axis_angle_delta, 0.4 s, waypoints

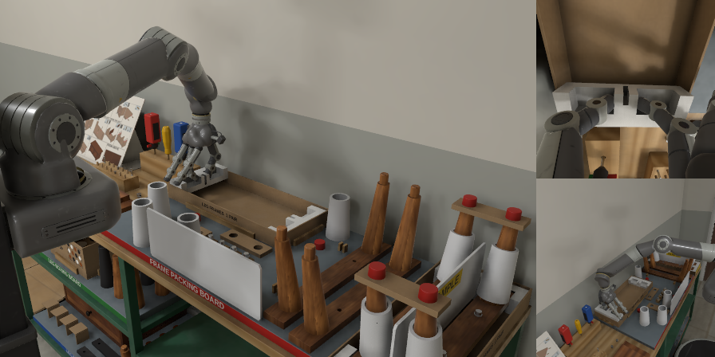R 657 404 873, -5 1 -100, -99 -11 4, 29, tips 0 -27 176, 30 123 158, 0 25 178, -30 116 164. Base. Camera -206 -923 1515, 60 70 -39, 75 -66 0

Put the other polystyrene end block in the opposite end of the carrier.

position: 0.1 0.3 -2.0; rotation: 0.11 -0.99 -0.04 0.1; gripper: 1.4; thumb: 0.0 1.3 -0.4; index: 0.0 0.0 0.0; middle: 0.0 -2.0 -0.7; ring: 0.0 0.0 0.0
base: 0.0 0.0 0.0
